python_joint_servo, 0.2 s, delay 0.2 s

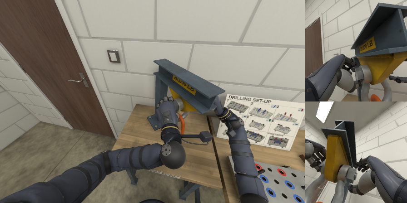R joints 20 20 3 92 132 -60 -73, 558 -167 324, 37 92 -12, 13 7 99, 56, tips 15 12 125, 21 82 126, 4 83 125, -12 83 121, -26 81 111. L joints 38 3 -69 124 129 96 -100, 487 -51 329, 84 -22 -50, -55 -40 -73, 34, tips 14 -22 124, 21 -71 126, 4 -70 125, -13 -65 122, -27 -67 109. Torso joints 745. Base. Camera 135 8 646, 76 7 -64, 10 -100 0
right.servo_j([0.344, 0.354, 0.056, 1.606, 2.304, -1.039, -1.283])
right.gripper.move(0.056)
right.move_thumb(0.015, 0.012, 0.125)
right.move_index(0.021, 0.082, 0.126)
right.move_middle(0.004, 0.083, 0.125)
right.move_ring(-0.012, 0.083, 0.121)
right.move_little(-0.026, 0.081, 0.111)
left.servo_j([0.664, 0.045, -1.204, 2.162, 2.252, 1.683, -1.742])
left.gripper.move(0.034)
left.move_thumb(0.014, -0.022, 0.124)
left.move_index(0.021, -0.071, 0.126)
left.move_middle(0.004, -0.070, 0.125)
left.move_ring(-0.013, -0.065, 0.122)
left.move_little(-0.027, -0.067, 0.109)
torso.move(0.745)
base.move(0.000, 0.000, 0.000)

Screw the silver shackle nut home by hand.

right.servo_j([0.335, 0.348, 0.054, 1.628, 2.295, -1.027, -1.276])
right.move_index(0.021, 0.083, 0.126)
right.move_little(-0.027, 0.085, 0.109)
left.servo_j([0.665, 0.044, -1.203, 2.166, 2.255, 1.685, -1.747])
left.gripper.move(0.019)
left.move_thumb(0.019, -0.061, 0.109)
left.move_index(0.020, -0.047, 0.118)
left.move_middle(0.005, -0.059, 0.120)
